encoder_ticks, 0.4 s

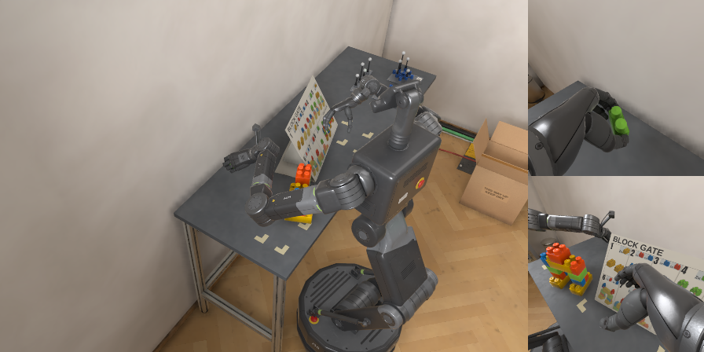R joints 28 53 -15 122 93 -78 19, 351 -166 236, -31 45 -84, 80 60 2, 80, tips 15 -1 124, 21 94 125, 4 94 125, -13 95 122, -28 96 107. L joints 53 31 -64 92 9 -85 131, 608 194 109, 55 -24 -80, -40 -92 0, 51, tips 15 -13 124, 21 -78 125, 4 -79 126, -13 -71 121, -27 -73 109. Torso joints 378. Base. Camera -540 1123 1540, 50 -48 -72, -69 -72 0
2366,2650,1879,3440,3102,1164,2265,80,15,-1,124,21,94,125,4,94,125,-13,95,122,-28,96,107,2647,2401,1324,3090,2150,1080,3534,51,15,-13,124,21,-78,125,4,-79,126,-13,-71,121,-27,-73,109,378,0,0,2048

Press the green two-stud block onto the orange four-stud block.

2367,2650,1879,3439,3101,1163,2265,80,15,0,124,21,94,125,4,95,125,-12,95,122,-28,96,107,2658,2521,1349,3246,2266,1179,3388,35,16,-36,120,20,-66,123,4,-71,124,-13,-71,121,-28,-73,109,378,0,0,2048
